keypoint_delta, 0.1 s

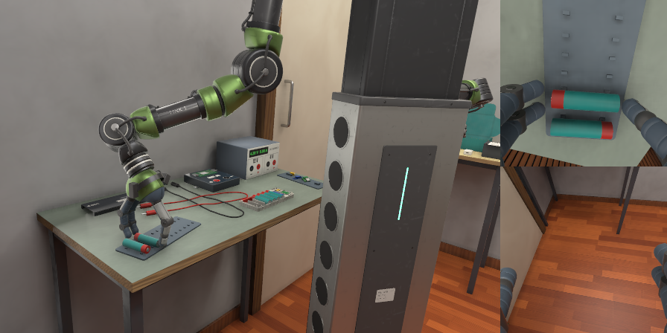R 719 186 1325, 34 65 68, 89 0 -45, 126, tips 0 -75 146, 12 74 147, -12 74 147. L -214 379 745, 0 100 0, 89 0 -45, 74, tips 0 46 145, 12 -45 146, -12 -45 146. Base. Camera 404, 1 27 96, 100 -5 0

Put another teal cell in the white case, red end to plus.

R500500500i500500500m500500500 L500500500496500502504500498t500496500i500504500m500505500 B500500500
